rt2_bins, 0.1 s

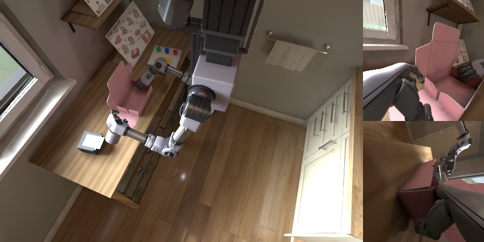R 526 -139 36, 65 1 -76, 8 99 8, 38, tips 15 23 124, 23 76 125, 5 76 125, -13 77 122, -35 78 110. L 526 170 99, -15 -67 -73, -92 36 -14, 31, tips 16 -15 109, 24 -79 112, 5 -44 74, -11 -40 66, -27 -37 60. Base. Camera -48 689 1286, 15 -44 -88, -96 -29 -2

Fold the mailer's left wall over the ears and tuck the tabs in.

0 127 129 127 129 141 130 114 128 127 128 128 128 128 128 128 128 128 128 128 128 128 128 128 131 126 134 122 117 172 128 128 128 128 128 128 128 128 128 128 128 128 128 128 128 128 128 128
